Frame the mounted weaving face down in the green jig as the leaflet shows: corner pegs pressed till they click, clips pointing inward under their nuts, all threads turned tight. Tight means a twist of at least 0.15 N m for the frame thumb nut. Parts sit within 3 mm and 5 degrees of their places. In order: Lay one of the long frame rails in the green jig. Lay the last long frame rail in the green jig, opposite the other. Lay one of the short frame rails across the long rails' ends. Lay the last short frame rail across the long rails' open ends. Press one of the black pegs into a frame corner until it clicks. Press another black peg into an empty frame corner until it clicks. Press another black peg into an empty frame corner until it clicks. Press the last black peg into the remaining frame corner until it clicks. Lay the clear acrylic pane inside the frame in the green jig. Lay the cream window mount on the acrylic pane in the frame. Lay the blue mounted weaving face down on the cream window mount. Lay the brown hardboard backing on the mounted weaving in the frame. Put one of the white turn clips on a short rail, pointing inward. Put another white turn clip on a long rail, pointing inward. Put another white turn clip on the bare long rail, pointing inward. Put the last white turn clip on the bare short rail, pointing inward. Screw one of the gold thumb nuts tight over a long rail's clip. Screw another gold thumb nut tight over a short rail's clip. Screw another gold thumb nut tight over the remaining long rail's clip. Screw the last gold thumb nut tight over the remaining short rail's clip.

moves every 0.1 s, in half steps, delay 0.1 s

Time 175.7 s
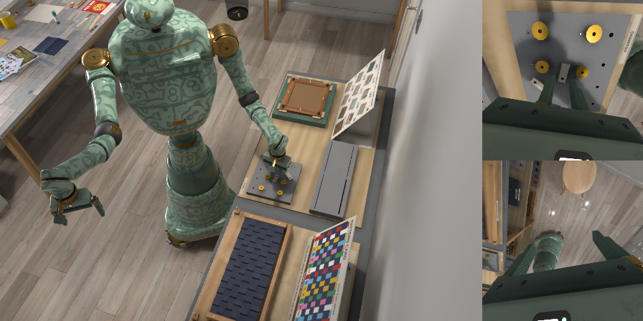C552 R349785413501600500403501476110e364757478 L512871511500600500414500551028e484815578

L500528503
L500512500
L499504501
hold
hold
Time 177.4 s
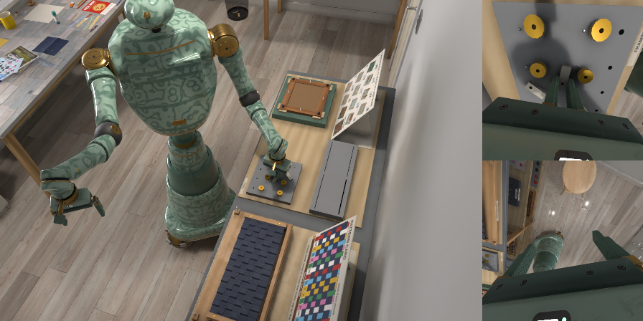C552 R349785413501600500403501476110e364757478 L512874512500600500414500551015e484815578

L507438524
L517428548500498500500
L530444581500496500500e493498555
L538472606501496501500e497494576
L544488620501496501500e502486592
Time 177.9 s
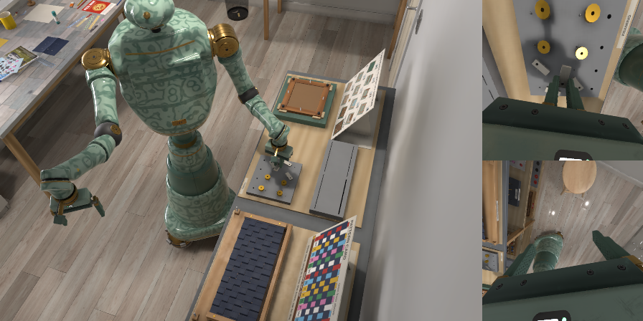C552 R349785413501600500403501476110e364757478 L517860524501600499413501550015e483815590

L547492626501494501500e500480596
L546494624e499474592
L546494624500496500500e495470588
L544494623501494499500e489468579
L544494623501494499500e487468572
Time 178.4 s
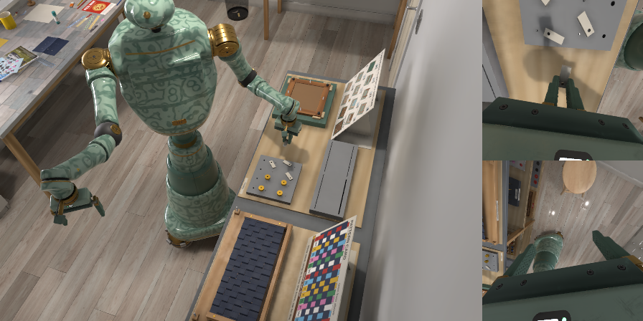C552 R349785413501600500403501476110e364757478 L529858556500600499411500546015e482808614

L544494623500494500500e486468565
L544492623500494500500e487468558
L543492622e489468548
L544494623503496500500e492470542
L544494623501494499500e496472535
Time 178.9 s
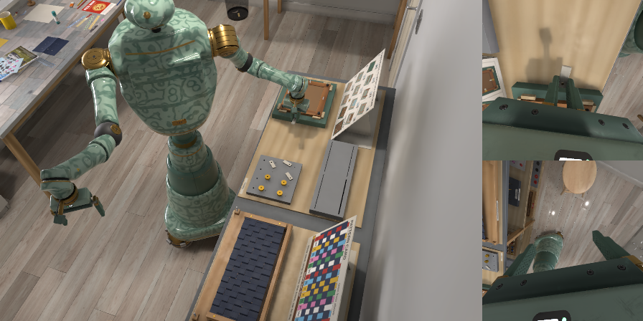C552 R349785413501600500403501476110e364757478 L540856588500600499409500542015e479799629

L544494623501494499500e500474531
L544492623501494499500e507474527
L544492623e514476523
L543494622500496500500e521476518
L543494622500494500500e530474513
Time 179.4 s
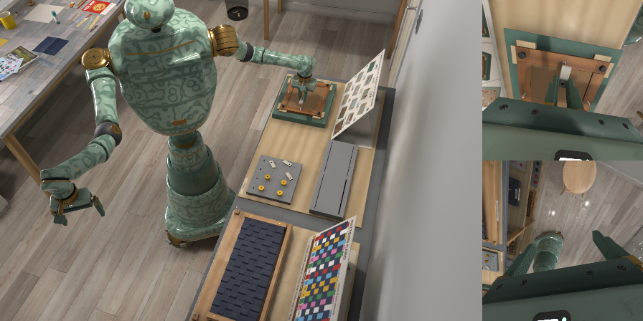C552 R349785413501600500403501476110e364757478 L552854620500600499408500538015e482792635

L544494623501494499500e538472510
L544494623504496499500e548472506
L541504614503496500500
L536516598503496500500
L521530561
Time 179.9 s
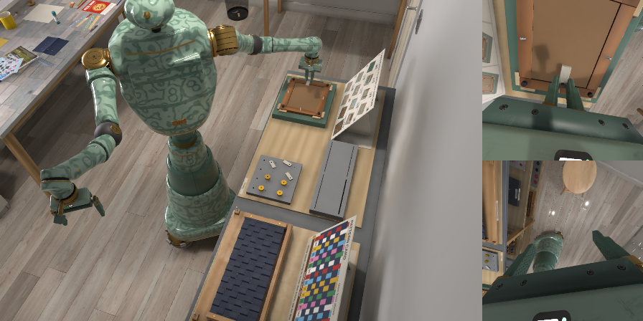C552 R349785413501600500403501476110e364757478 L563854651499600499406500534015e496785636

L507534527
L500524506
L500510500
hold
hold
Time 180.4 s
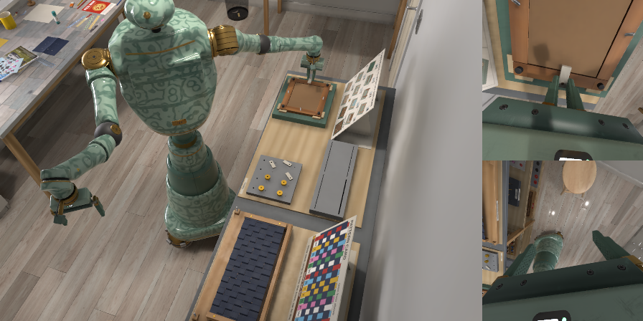C552 R349785413501600500403501476110e364757478 L565859657500600500406500534015e500785633

hold
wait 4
L500500503
L500500506
L501502510
L500504508
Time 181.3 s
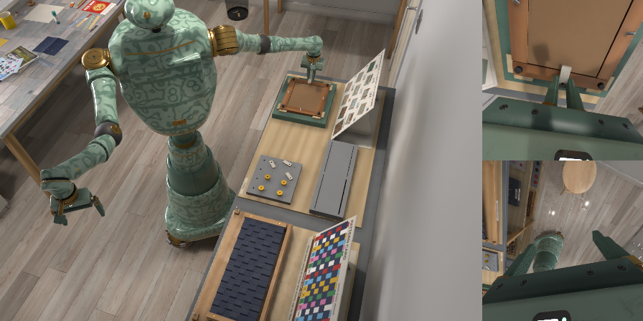C552 R349785413501600500403501476110e364757478 L565860657500600500406500534015e500784633

L501506504
L501508501
L500508500
L499510499
L500510500
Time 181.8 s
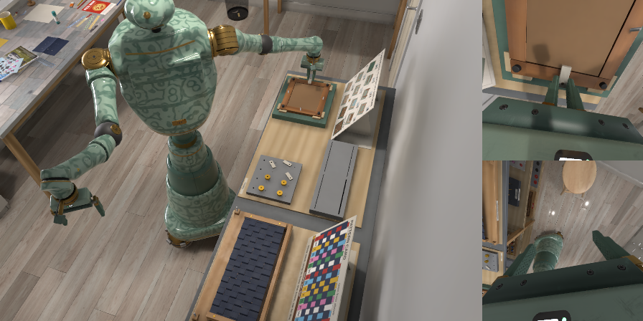C552 R349785413501600500403501476110e364757478 L566862658500600500406499534015e502784632

L500512500
L500512500
L500510500
L500510500
hold
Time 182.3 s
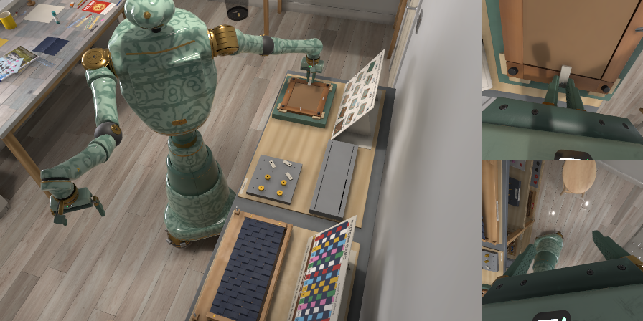C552 R349785413501600500403501476110e364757478 L565865658500600500406499533015e504784630

L500504500
hold
hold
hold
L499500501499500499514
hold
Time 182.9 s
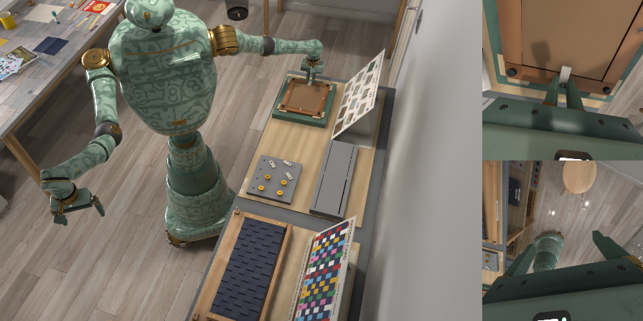C552 R349785413501600500403501476110e364757478 L566866658500600500406500534015e504785630

hold
hold
L500492500
L500476500
L496460490
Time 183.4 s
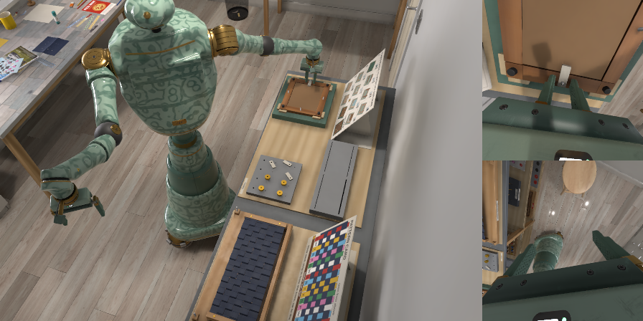C552 R349785413501600500403501476110e364757478 L566864658500600500406500534029e502784631

L483450460500494500500
L467456428500488500500
L456476403499484501500
L450494386499482501500e436536496
L449502378499482501500e445536487
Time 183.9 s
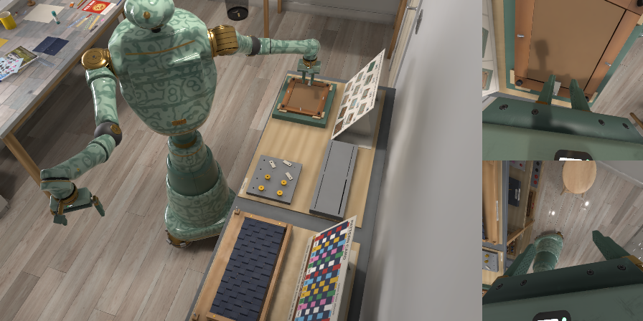C552 R349785413501600500403501476110e364757478 L557855639501600501403501523029e485790636

L450504377499482501500e455532483
L450504380497482503500e465530482
L447502377497480503500e470528479
L447502377499480501500e476528476
L449502378499482501500e482528470
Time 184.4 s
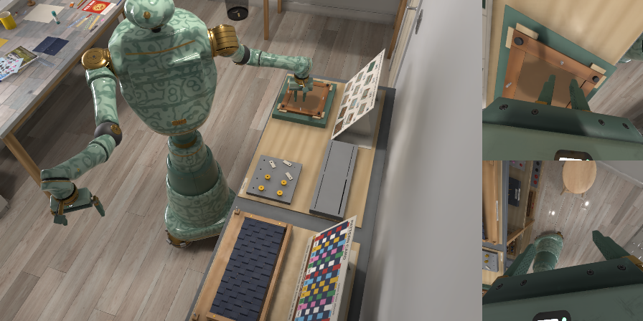C552 R349785413501600500403501476110e364757478 L544856608501600501400501506029e475798631

L450502380499482501500e489530466
L449500378499482501500e493532459
L449502378499482501500e496534453
L449502378499482501500e498534445
L449500378499480501500e498536436
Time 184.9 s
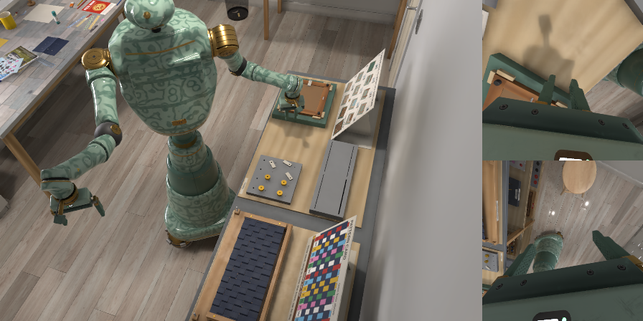C552 R349785413501600500403501476110e364757478 L530856576501600500401501490029e472807620

L449500381499480501500e497536429
L449500381499482501500e494536421
L449500378500482500500e490532411
L450500380500482500500e484528405
L452504384499482501500
